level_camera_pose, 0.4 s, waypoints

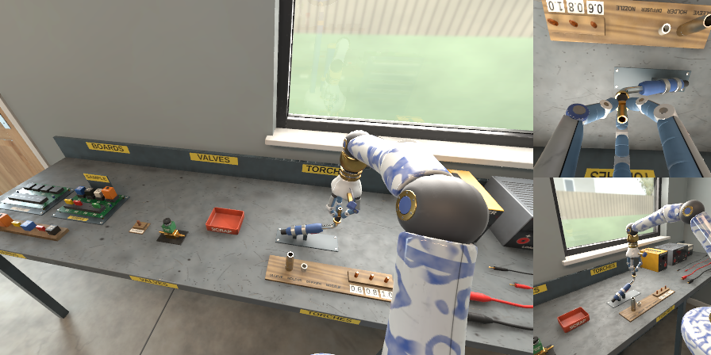R 240 544 528, 0 100 -1, -79 0 61, 14, tips 0 -15 147, 13 7 147, -13 7 147. Base. Camera 710, 0 60 80, 100 0 0
R560636382500600499421500561014t500500500i500500500m500500500 B500500500

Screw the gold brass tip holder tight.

R560636382499600499458500591000t500515493i482490489m517490489
